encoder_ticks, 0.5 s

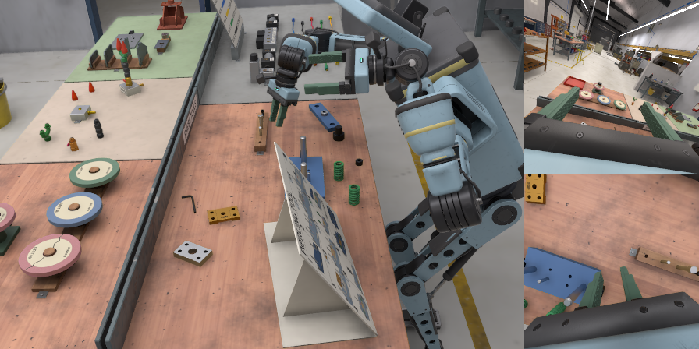R joints 119 28 -78 106 -101 92 45, 523 -69 153, 27 11 -96, 53 -85 5, 32. L joints 73 80 23 129 77 -76 -137, 412 410 513, 99 -11 -7, -10 -98 16, 110. Torso joints 373. Base. Camera 432 1586 1013, 8 -84 -54, -100 -5 -7
3405,2363,1162,3255,902,3093,2559,32,2882,2960,2306,3511,2925,1187,485,110,373,0,0,2048

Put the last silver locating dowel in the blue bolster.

3409,2418,1150,3034,1000,3182,2189,32,2882,2961,2306,3511,2925,1187,485,110,373,0,0,2048
